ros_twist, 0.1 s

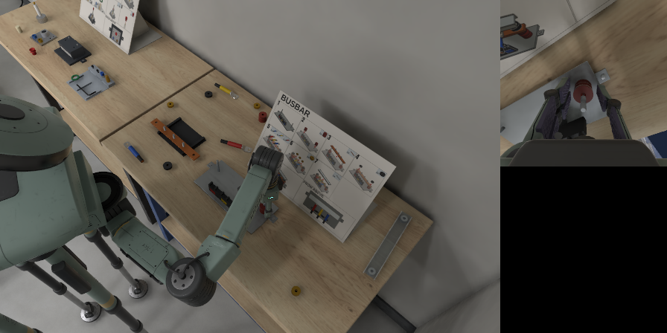R 663 -128 36, 0 0 -100, -17 -98 0, 46. Base. Camera 368 -636 1086, 25 52 -82, 90 -43 0

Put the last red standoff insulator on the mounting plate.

twist: {linear: {x: 0.000, y: 0.000, z: 0.098}, angular: {x: 0.00, y: 0.00, z: 0.00}}
gripper: {position: 0.046}
cmd_vel: {linear: {x: 0.000, y: 0.000}, angular: {z: 0.00}}
